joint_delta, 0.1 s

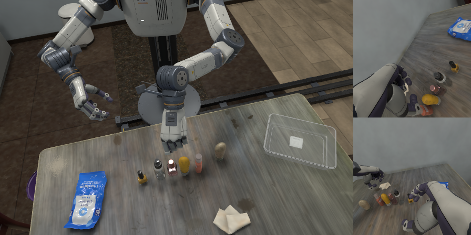R joints 49 46 -33 105 -112 61 -119, 614 -147 243, 6 75 -66, 100 -7 1, 51, tips 15 14 124, 23 80 125, 6 80 125, -10 40 66, -22 39 60. L joints 80 13 -63 61 45 -78 28, 747 84 199, 1 13 -99, -98 18 1, 12, tips 17 -27 105, 18 -64 104, 7 -44 72, -10 -40 64, -21 -39 58. Torso joints 577. Base. Camera 1157 131 888, -60 -5 -80, 0 100 -6

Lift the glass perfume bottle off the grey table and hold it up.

R445452522471498414503501t500500500i500500500m500500500r500500499l501500499 L480473488447485554485513t500508501i498489503m499500503r500500503l500500502 B500500500
